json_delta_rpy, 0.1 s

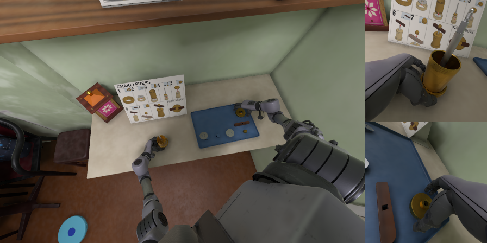R 212 -644 25, 0 0 -100, 98 20 0, 86, tips 15 -4 124, 25 97 125, 5 97 125, -11 40 66, -27 37 60. L 442 -56 11, -22 -68 -70, -97 23 8, 43, tips 14 -7 125, 24 -85 126, 5 -45 63, -12 -43 55, -28 -40 51. Base. Camera 201 -38 913, 27 -25 -93, -68 -73 0

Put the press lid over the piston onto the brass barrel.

{"right": {"position": {"x": -0.1, "y": -0.2, "z": -0.5}}, "left": {"grip": 0.29}}
